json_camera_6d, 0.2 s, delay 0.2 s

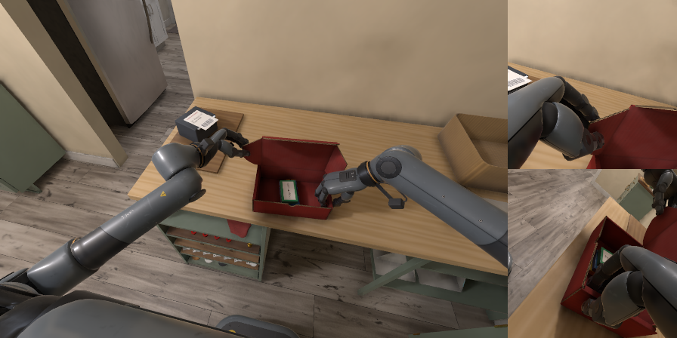R 222 102 635, 0 64 77, -98 -17 14, 4, tips 16 37 123, 24 56 124, 6 58 125, -14 43 57. L -24 -58 633, 81 26 52, 10 81 -57, 7, tips 17 -35 123, 25 -58 125, 6 -59 125, -13 -41 66. Base. Head 12 50. Camera 1408, 0 -64 -77
{"right": {"position": [0.222, 0.102, 0.635], "rotation": [-0.216, 0.749, -0.626, -0.976, -0.168, 0.135], "gripper": 0.004, "thumb": [0.016, 0.037, 0.123], "index": [0.024, 0.056, 0.124], "middle": [0.006, 0.058, 0.125], "ring": [-0.014, 0.043, 0.057]}, "left": {"position": [-0.024, -0.058, 0.633], "rotation": [0.572, -0.520, -0.634, 0.103, 0.813, -0.573], "gripper": 0.007, "thumb": [0.017, -0.035, 0.123], "index": [0.025, -0.058, 0.125], "middle": [0.006, -0.059, 0.125], "ring": [-0.013, -0.041, 0.066]}, "base": [0.000, 0.000, 0.000], "head": [0.207, 0.873]}

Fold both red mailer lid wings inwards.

{"right": {"position": [0.222, 0.102, 0.635], "rotation": [-0.219, 0.748, -0.626, -0.976, -0.170, 0.138], "gripper": 0.000, "thumb": [0.023, 0.066, 0.109], "index": [0.024, 0.043, 0.118], "middle": [0.006, 0.042, 0.117], "ring": [-0.013, 0.043, 0.057]}, "left": {"position": [-0.025, -0.057, 0.633], "rotation": [0.572, -0.520, -0.634, 0.103, 0.813, -0.574], "gripper": 0.000, "thumb": [0.017, -0.041, 0.123], "index": [0.024, -0.052, 0.125], "middle": [0.006, -0.052, 0.125], "ring": [-0.013, -0.041, 0.067]}, "base": [0.000, 0.000, 0.000], "head": [0.206, 0.873]}
